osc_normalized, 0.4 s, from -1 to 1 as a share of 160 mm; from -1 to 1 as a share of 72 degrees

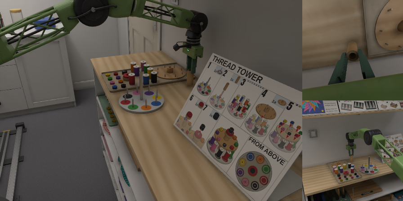R 1160 -7 893, 0 0 -100, 0 100 0, 30. Base. Camera 535 -995 1369, 34 81 -48, 92 -39 0

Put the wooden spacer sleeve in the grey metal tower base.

[-0.372, -0.088, 0.279, 0.000, 0.000, 0.000, 1.00, 0.000, 0.000, 0.000]
